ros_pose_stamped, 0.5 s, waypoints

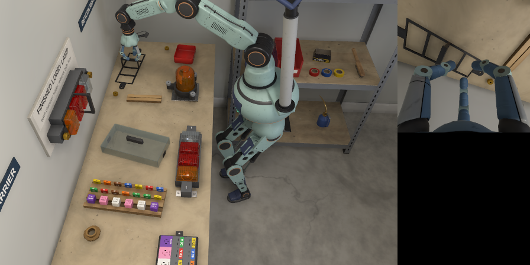R 541 -327 130, -1 -1 -100, 38 92 -1, 36, tips 0 -26 146, 23 13 146, -23 13 147. Base. Camera 539 1276 1323, -14 -64 -76, -98 22 0
pose: {position: {x: 0.5409, y: -0.3266, z: 0.1298}, orientation: {x: -0.194, y: -0.981, z: 0.006, w: 0.004}}
gripper: {position: 0.0365}
thumb: {thumb_x: 0.0000, thumb_y: -0.0265, thumb_z: 0.1464}
index: {index_x: 0.0225, index_y: 0.0130, index_z: 0.1462}
middle: {middle_x: -0.0226, middle_y: 0.0132, middle_z: 0.1468}
base: {forward: 0.0000, left: 0.0000, turn_left: 0.000}

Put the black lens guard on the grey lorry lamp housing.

pose: {position: {x: 0.5580, y: -0.3979, z: 0.1078}, orientation: {x: -0.195, y: -0.981, z: 0.008, w: 0.001}}
gripper: {position: 0.0367}
thumb: {thumb_x: 0.0000, thumb_y: -0.0263, thumb_z: 0.1461}
index: {index_x: 0.0227, index_y: 0.0131, index_z: 0.1462}
middle: {middle_x: -0.0226, middle_y: 0.0128, middle_z: 0.1460}
base: {forward: 0.0000, left: -0.0004, turn_left: 0.000}
